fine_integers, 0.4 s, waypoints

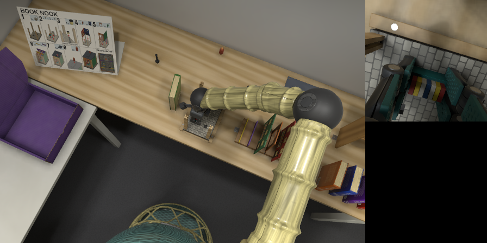R 673 21 40, 0 1 -100, 99 -14 0, 40. Base. Camera 251 -23 1332, 28 8 -96, 27 -96 0
67267,2065,4021,-23706,-20544,-101,3978,0,0,0

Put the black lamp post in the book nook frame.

67312,2343,4469,-23709,-20543,-108,5012,-8,0,3
